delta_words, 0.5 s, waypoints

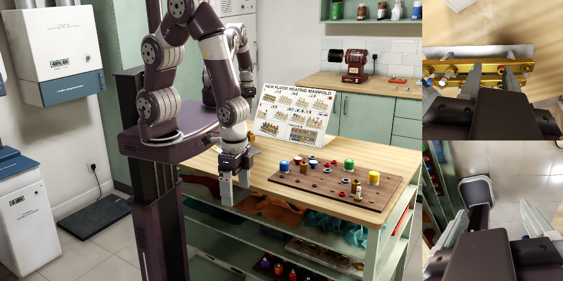R 36 490 859, 0 100 0, -48 0 -88, 94. L 153 568 1840, 0 100 1, 28 1 -96, 39. Base. Camera 759, -2 37 93, 100 6 0

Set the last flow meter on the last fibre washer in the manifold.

R left 1 up 1 away 1 L right 20 down 6 near 36 ccw 2
